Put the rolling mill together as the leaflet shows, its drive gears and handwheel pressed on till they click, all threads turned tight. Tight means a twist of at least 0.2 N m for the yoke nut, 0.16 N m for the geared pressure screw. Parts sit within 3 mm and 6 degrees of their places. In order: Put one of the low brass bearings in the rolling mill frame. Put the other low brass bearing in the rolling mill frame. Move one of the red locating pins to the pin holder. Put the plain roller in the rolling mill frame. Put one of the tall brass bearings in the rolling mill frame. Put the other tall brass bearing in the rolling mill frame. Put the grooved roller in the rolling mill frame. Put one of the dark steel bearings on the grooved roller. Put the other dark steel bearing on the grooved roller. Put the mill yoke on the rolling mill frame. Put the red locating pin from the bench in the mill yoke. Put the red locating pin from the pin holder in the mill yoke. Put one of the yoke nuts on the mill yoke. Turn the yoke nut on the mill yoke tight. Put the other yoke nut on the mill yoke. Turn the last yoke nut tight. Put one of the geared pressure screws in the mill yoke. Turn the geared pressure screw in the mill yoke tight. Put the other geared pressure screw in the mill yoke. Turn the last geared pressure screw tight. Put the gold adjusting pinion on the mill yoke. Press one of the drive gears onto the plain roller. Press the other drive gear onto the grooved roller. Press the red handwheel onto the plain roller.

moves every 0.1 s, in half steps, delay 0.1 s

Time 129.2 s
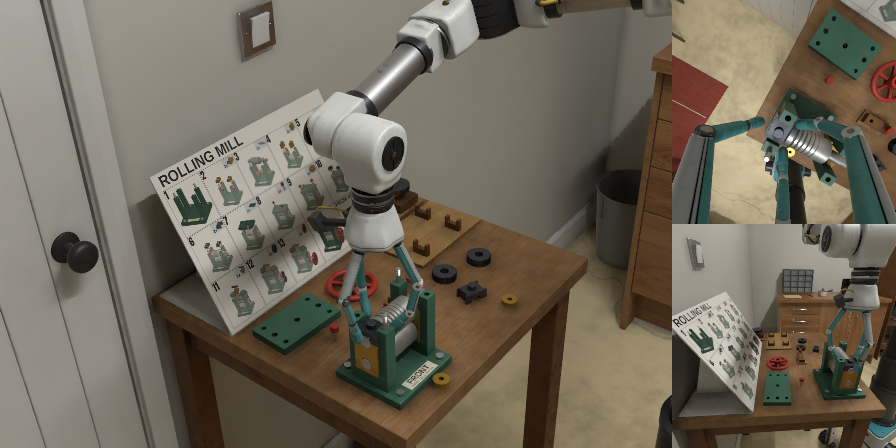C533 R501714510498600497564504577050t500459701i524512700m476512700e550618583

Rt500504499i498500500
hold
hold
R504474498
R508448505
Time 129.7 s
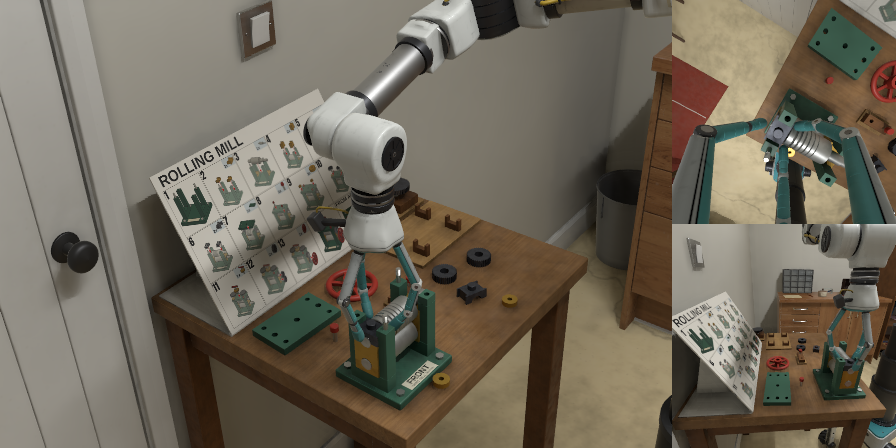C533 R501714510498600497564503577045t500464700i522512700m478512700e550618584

R522418524500498500500
R543410547500496500500
R571432579500494500500
R595468605502492498500
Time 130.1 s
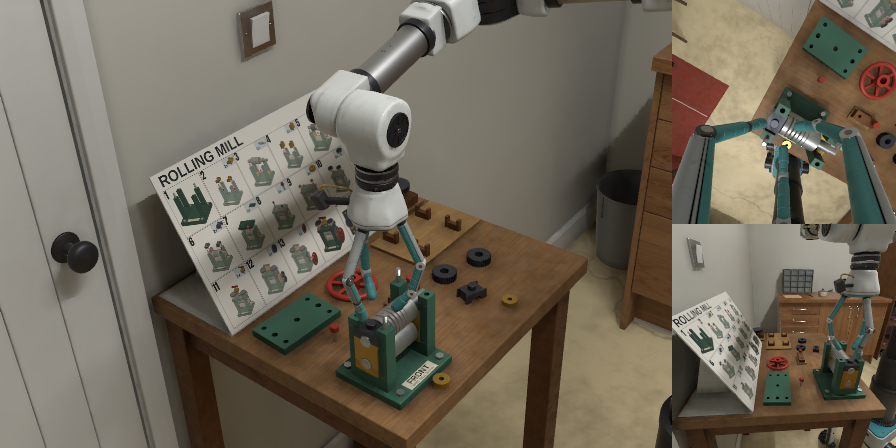C533 R505703515498600497563504577044t500464700i522512700m478512700e554611593

R610502620502488498500
R616520626502486496500e598496617
R616528626502486496500e608496614
R616532626504486496500e615498606
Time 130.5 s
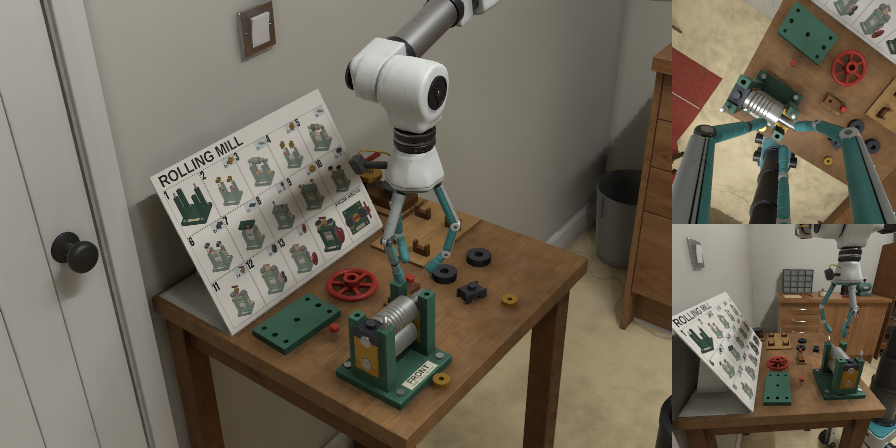C533 R521703534498600497559503581044t500464700i522512700m478512700e569609611

R614544624504488498500e624504599
R608558618504488498500e622510587
R592582596502490498500e604526563
R571602573502490498500e575536539
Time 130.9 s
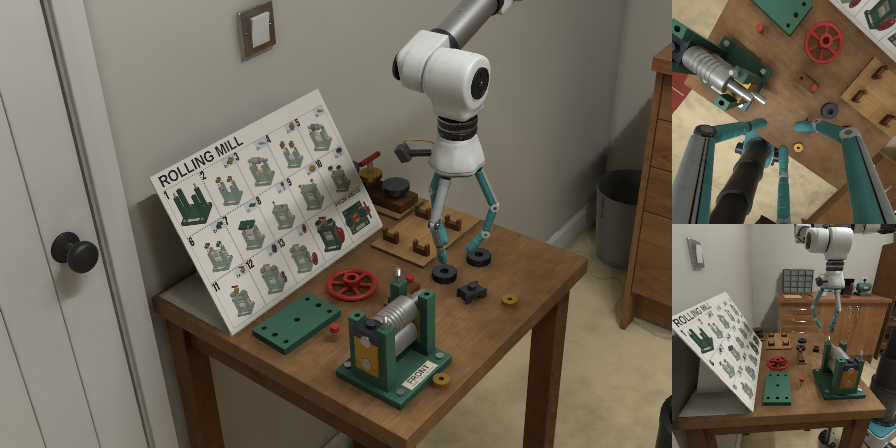C533 R536709551499600499554502584044t500464700i522512700m478512700e583609623

R545600545e543540517
R524584524e520532505
R512554507e508522501
hold
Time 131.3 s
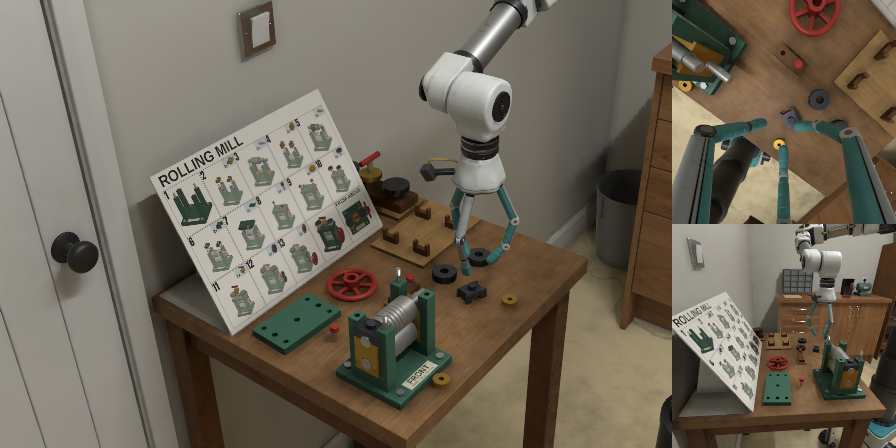C533 R545725561500600499550501587044t500464700i522512700m478512700e592616627

R504510498
hold
R502498498
hold
